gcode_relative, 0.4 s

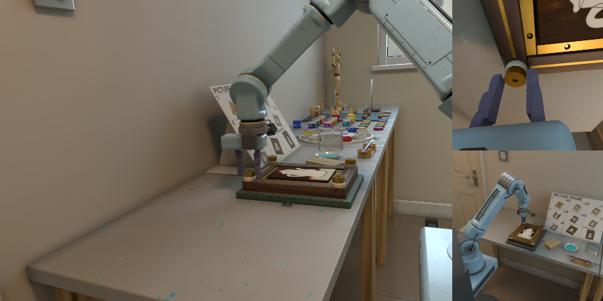R 540 -129 68, 0 0 -100, -100 -8 0, 32. Base. Camera 203 691 304, 44 -87 -20, -90 -43 -7

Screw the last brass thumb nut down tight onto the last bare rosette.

G91 G1 X6.5 Y-10.1 Z0.2 A-0.2 B-0.6 C45.4 S32.2
